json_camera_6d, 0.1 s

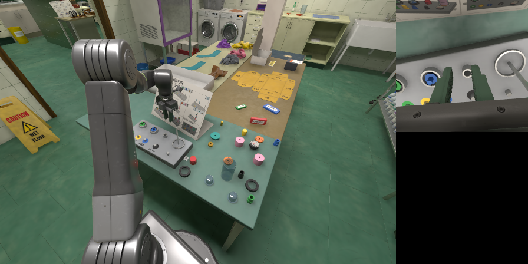R -160 -75 855, -4 74 67, 78 45 -44, 26. Base. Head -52 45. Camera 696, 0 -70 -71
{"arm": {"position": [-0.160, -0.075, 0.855], "rotation": [0.624, -0.507, 0.594, 0.780, 0.445, -0.440], "gripper": 0.026}, "base": [0.000, 0.000, 0.000], "head": [-0.908, 0.787]}

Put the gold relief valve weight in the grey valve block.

{"arm": {"position": [-0.110, -0.083, 0.836], "rotation": [0.730, -0.407, 0.548, 0.679, 0.523, -0.516], "gripper": 0.026}, "base": [0.000, 0.000, 0.000], "head": [-0.908, 0.786]}
